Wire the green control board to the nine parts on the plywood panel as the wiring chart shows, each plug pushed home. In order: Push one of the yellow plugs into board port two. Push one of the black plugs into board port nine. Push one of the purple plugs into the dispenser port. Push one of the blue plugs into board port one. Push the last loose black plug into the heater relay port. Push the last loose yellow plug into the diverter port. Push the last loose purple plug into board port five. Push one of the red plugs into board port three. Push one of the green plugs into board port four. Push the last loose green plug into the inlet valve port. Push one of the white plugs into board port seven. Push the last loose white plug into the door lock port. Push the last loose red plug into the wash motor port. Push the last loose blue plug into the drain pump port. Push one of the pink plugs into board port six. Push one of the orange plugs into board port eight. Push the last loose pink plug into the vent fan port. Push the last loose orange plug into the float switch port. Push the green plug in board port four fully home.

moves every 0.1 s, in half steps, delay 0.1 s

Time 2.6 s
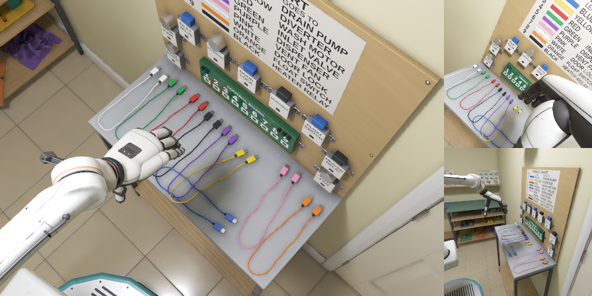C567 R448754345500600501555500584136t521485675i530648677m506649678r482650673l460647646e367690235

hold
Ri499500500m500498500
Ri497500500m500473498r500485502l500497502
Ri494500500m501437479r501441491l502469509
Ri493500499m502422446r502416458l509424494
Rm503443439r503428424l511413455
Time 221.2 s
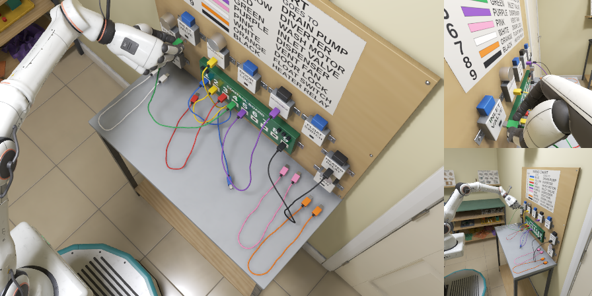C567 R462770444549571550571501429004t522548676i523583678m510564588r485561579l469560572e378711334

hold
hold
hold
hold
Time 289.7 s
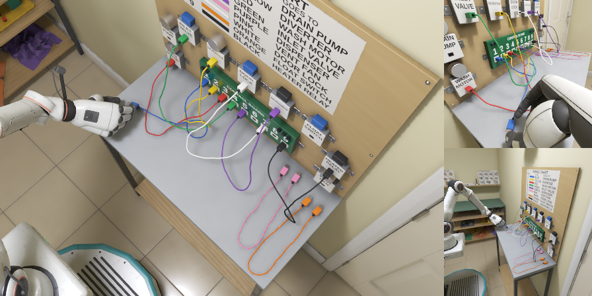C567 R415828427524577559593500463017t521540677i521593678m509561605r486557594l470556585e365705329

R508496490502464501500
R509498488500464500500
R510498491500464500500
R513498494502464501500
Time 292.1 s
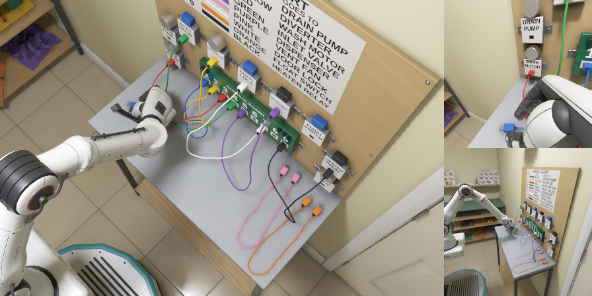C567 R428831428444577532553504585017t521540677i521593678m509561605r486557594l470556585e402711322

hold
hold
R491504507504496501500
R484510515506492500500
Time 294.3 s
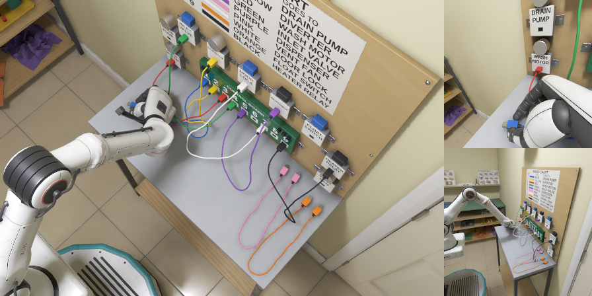C567 R425836431442575531548502588004t521548677i522585679m509561605r486557594l470556585e404715326

Rt501514496i502486496m500499495r500500496l500500496
Rt502517495i503483495r500500496l501500496
Rt501516495m500500495r500500496l501501496
Rm500500495r500500496l501501496
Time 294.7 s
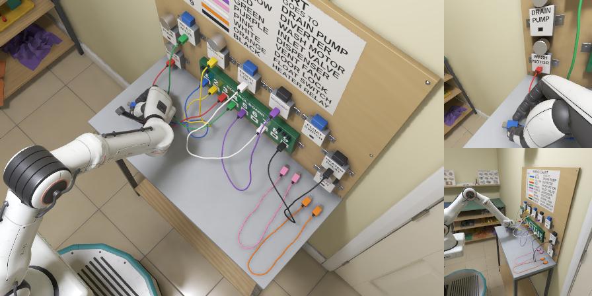C567 R425836431442575531548502588001t522549677i523583678m509561601r486557590l470556581e404715326

Rt501517495r500501496
Rm500500496r500501496l500501497
Rm500500496r500501496l500501497
R501498498502500501500
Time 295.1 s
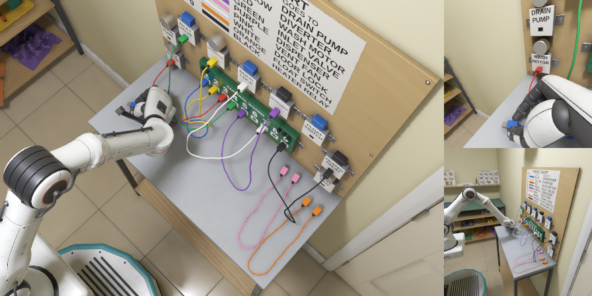C567 R425836431442576531548502588001t521549677i523583679m509561596r486557586l470557577e404715326

Ri502484494m500500496r500501496l500501497
hold
Rm500501497r500502497l500501498
R496486494500504500500t502520494i503481494m500502498
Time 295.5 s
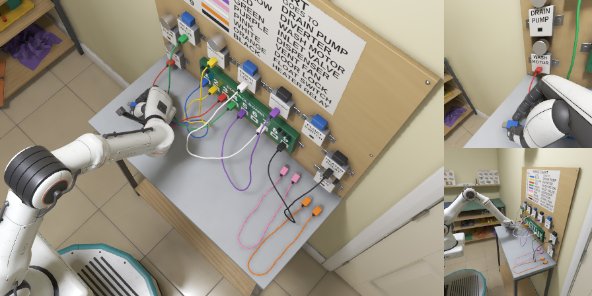C567 R425836431442575531548501588002t521549677i523583678m510561592r486558581l469559574e405715326

R491468490500510500500i503481493r499502499l500501499
R491464490500518500500i503480493m500502499r499502499
R494476493500528500500
R494486498500534500500
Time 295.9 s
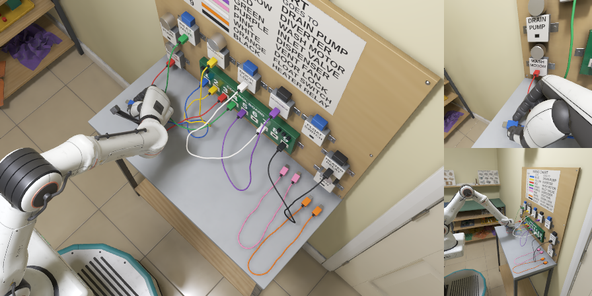C567 R424831430444575536555501583002t521550677i522583678m510564590r486560580l469560572e400710322

R494492498500534500500
R496494499502534501500
R498494499502534501500
R497494501500534500500
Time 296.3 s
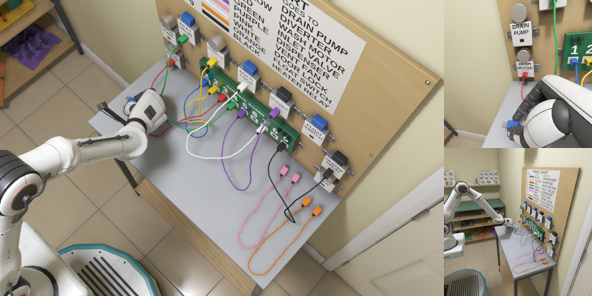C567 R424829430455574550575501566003t521550677i522583678m510564589r486561579l469560572e393705319

R497494503500532500500
R497496503500528500500
R500494504500528500500
R500492504500526500500
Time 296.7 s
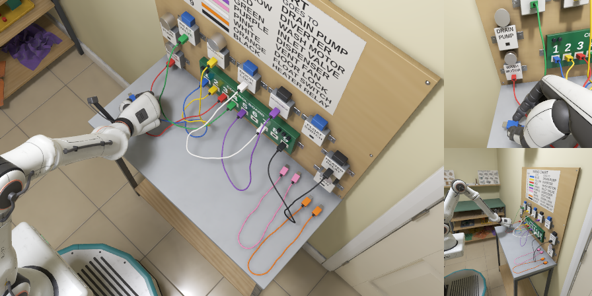C567 R424828432467574559588502547003t521550677i522583678m510564589r486561579l469560572e387702319

R500492506501526498500
R502492507501526498500
R504490508501526498500
R507488511501526498500
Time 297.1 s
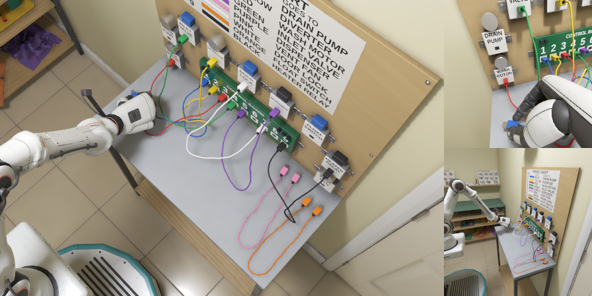C567 R425827433479573565596502528003t521550677i522583678m510564589r486561579l469560572e382702320

R505488515500528500500
R507488515500530500500
R507486515501532498500
R508486518501534498500
